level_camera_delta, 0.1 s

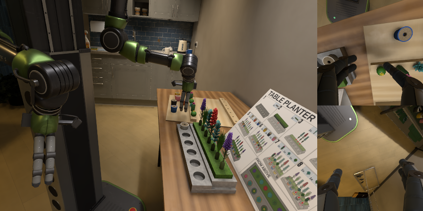R -282 334 345, -9 93 -35, 62 -22 -76, 126, tips 0 -75 146, 12 74 147, -12 74 147. L 163 359 842, -1 100 -3, 31 3 95, 60, tips 0 39 145, 12 -38 146, -12 -39 146. Base. Camera 453, 3 40 92, 100 -6 0

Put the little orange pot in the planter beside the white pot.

R500500500500500500500i500500500m500500500 L508495571502491499501t500500500i500500500m500500500 B500500500
